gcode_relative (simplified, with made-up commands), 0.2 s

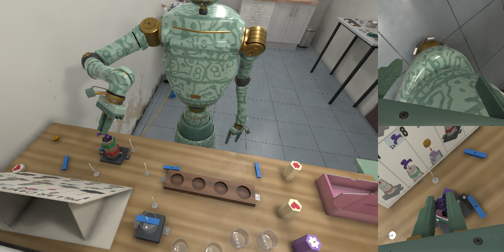R 541 -307 1015, 54 -33 -77, -50 -86 1, 17. L 39 289 473, 39 -18 -90, 61 -68 40, 110. Base. Camera 932 89 1522, -68 -10 -72, -18 98 3

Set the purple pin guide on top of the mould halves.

T1 G91 G1 X-0.4 Y0.2 Z-8.0 A0.0 B0.0 C0.0 S9.9
